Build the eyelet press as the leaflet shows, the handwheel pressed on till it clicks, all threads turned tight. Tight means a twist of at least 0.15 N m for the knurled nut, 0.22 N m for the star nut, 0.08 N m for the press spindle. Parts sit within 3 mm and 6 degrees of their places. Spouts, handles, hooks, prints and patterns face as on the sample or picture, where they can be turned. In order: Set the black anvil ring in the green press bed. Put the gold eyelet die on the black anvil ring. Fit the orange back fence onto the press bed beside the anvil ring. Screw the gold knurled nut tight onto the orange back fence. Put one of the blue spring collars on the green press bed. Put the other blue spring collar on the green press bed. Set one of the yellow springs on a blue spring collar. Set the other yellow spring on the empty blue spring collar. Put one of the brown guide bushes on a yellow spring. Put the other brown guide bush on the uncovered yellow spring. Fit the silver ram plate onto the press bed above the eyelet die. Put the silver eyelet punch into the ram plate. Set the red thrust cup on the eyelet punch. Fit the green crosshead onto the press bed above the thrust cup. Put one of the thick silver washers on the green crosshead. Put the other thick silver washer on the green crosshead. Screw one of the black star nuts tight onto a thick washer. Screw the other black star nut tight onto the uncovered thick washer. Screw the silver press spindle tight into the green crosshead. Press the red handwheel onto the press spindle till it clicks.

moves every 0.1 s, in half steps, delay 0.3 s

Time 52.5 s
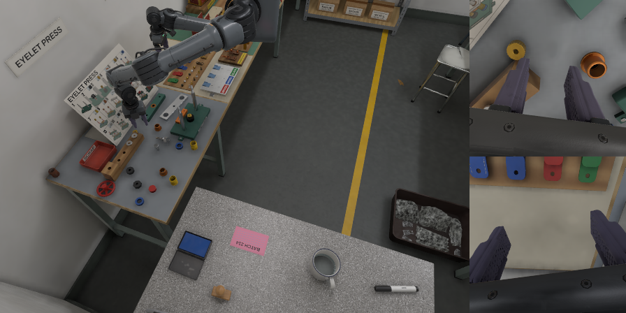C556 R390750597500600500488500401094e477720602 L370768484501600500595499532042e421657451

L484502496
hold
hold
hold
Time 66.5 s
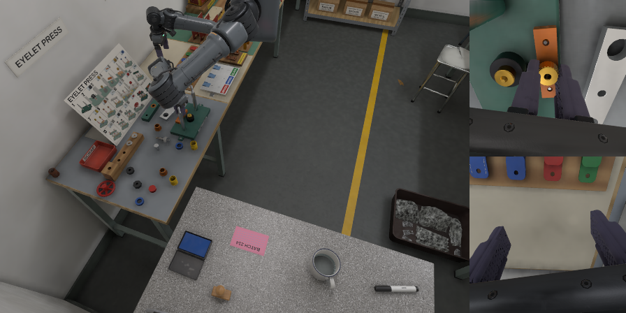C556 R390750597500600500488500401094e477720602 L420769503500600500432500574021e433670437

L500502500500608500500
L500502500500608500500e489482506
L500502500500610500500
L500502500500610500500
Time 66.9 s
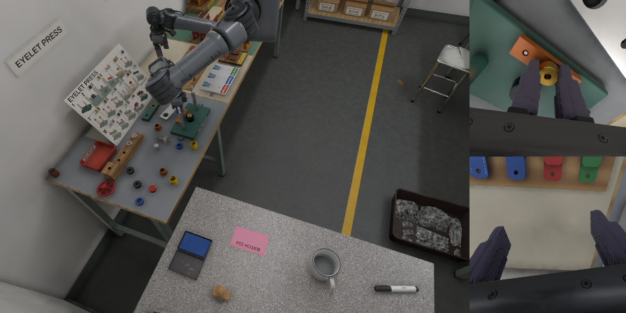C556 R390750597500600500488500401094e477720602 L420770503500600500508500600021e431667438

L500502500500608500500
L500502500501608498500e489480506
L500502500501610498500
L500502500500610500500
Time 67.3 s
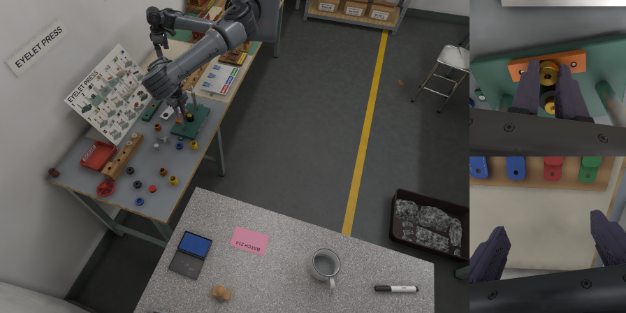C556 R390750597500600500488500401094e477720602 L420770503500600500579500561021e429663440

L500502500500602500512
L500502500500574500500
L498502499500534500500
L498502499500472500500
